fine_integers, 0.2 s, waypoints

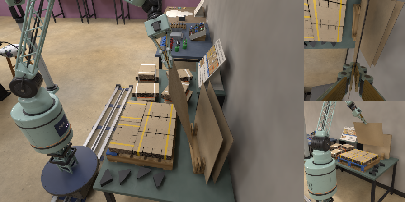R 869 80 604, 35 -56 -75, 93 10 36, 2. Base. Camera 939 -779 1055, -15 76 -63, 99 17 -3
86894,7992,60375,17292,17060,-2017,166,0,0,0

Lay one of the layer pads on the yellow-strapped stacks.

81700,9935,60215,17558,16381,-1430,0,-4,19,0
